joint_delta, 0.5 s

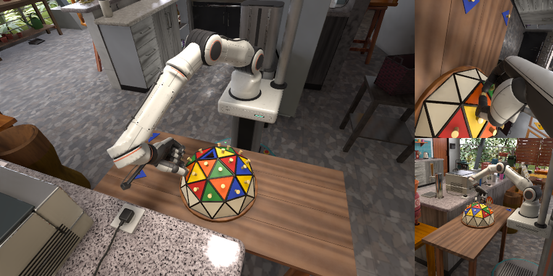R joints 16 57 63 -45 128 54, 578 -100 122, -27 71 -65, -71 -60 -36, 2, tips 24 49 155, 26 80 157, 9 64 92, -14 60 82, -31 58 74. Torso joints 541. Base. Camera 1008 186 789, -65 -29 -70, -36 93 -4

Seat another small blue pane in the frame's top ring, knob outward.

R500500500500500500510t500494500i499509500m500499507r500500504l500499502 B500500500
